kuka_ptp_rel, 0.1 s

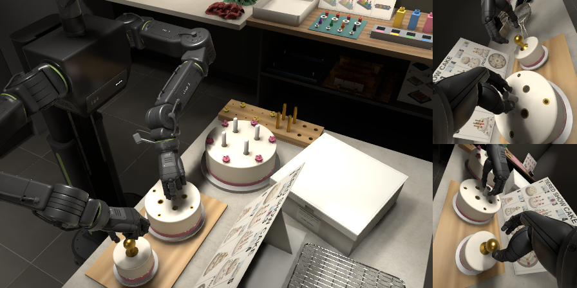R joints 118 77 -122 92 122 -58 -48, 501 -383 1057, 0 0 -100, 61 79 0, 44, tips 13 11 104, 20 67 105, 5 68 105, -8 34 56, -18 32 50. L joints 96 -3 -102 84 65 -48 47, 497 -203 1027, 10 -1 -99, -60 79 -7, 22, tips 13 -22 104, 20 -57 105, 5 -56 106, -8 -34 55, -18 -33 50. Torso joints 768. Base. Camera 949 -733 1811, -37 64 -67, 88 48 -2

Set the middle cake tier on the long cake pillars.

R: PTP_REL {A1 0.23, A2 -0.01, A3 0.10, A4 -0.02, A5 -0.02, A6 -0.29, A7 0.15}
L: PTP_REL {A1 -0.24, A2 0.12, A3 0.65, A4 0.04, A5 -0.06, A6 -0.55, A7 -0.41}
L: GRIP(13.3)
L: SET_thumb({thumb_x 0.0, thumb_y -1.2, thumb_z 0.0})
L: SET_index({index_x 0.0, index_y 1.5, index_z 0.0})
L: SET_middle({middle_x 0.0, middle_y 1.6, middle_z 0.0})
SET_torso({t1 -2.1})
